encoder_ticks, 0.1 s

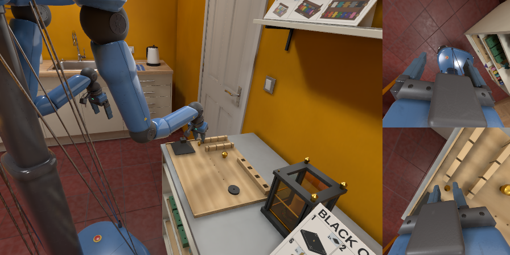R joints 2 10 84 5 -70 -12, 586 -213 62, 40 7 -91, 17 -99 0, 32. L joints 6 -27 138 0 -99 0, 302 239 157, 21 2 -98, 10 -99 0, 94. Torso joints 831. Base. Camera -267 -736 671, 72 50 -48, 59 -80 6
2068,2158,3002,2102,1252,1910,32,2115,1740,3621,2047,919,2046,94,831,0,0,2048

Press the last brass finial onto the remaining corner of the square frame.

2069,2158,2984,2104,1269,1907,32,2114,1740,3621,2047,918,2047,94,831,0,0,2048
